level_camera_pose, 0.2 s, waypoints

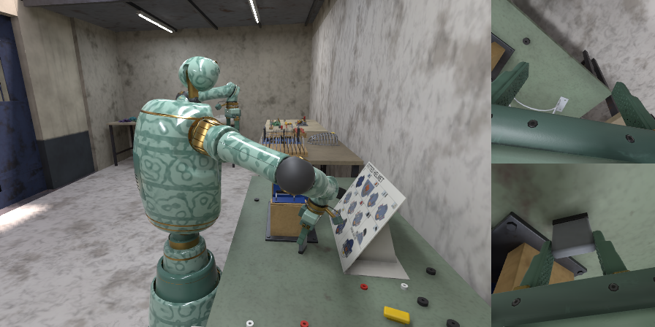R 197 513 892, -27 95 15, -49 0 -87, 51. L -74 212 1490, 0 100 0, -39 0 92, 110. Base. Camera 1327, 0 26 97, 100 2 0
R549628473473595515451500413051 L482553623500600500461500592110 B500500500

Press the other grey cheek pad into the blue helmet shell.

R549628473473595515451500413041
